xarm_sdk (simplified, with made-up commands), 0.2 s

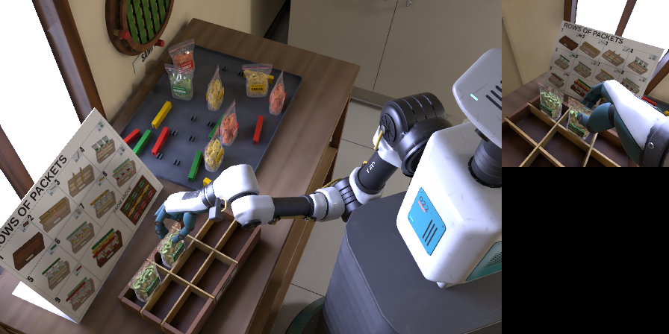R 500 -277 933, 41 25 -88, 78 -59 19, 16, tips 17 35 123, 21 68 125, 4 64 122, -10 40 66, -22 39 60. Base. Camera 513 340 2044, -18 -55 -82, -95 31 0
arm.set_servo_cartesian([500.0, -277.2, 933.3, 167.5, -25.9, 58.7])
arm.set_gripper_position(138)
arm.move_thumb(17.0, 35.4, 123.2)
arm.move_index(21.1, 67.6, 124.5)
arm.move_middle(4.4, 64.4, 122.3)
arm.move_ring(-9.7, 40.5, 66.5)
arm.move_little(-21.6, 38.9, 59.9)
base.move(0.0, 0.0, 0.0)

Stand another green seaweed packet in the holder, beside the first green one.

arm.set_servo_cartesian([500.0, -277.1, 953.7, 167.4, -25.9, 58.7])
arm.set_gripper_position(270)
arm.move_thumb(15.5, 25.1, 123.6)
arm.move_index(23.2, 71.5, 125.5)
arm.move_middle(5.5, 68.8, 124.7)
arm.move_ring(-9.7, 40.5, 66.6)
arm.move_little(-20.6, 39.1, 59.1)
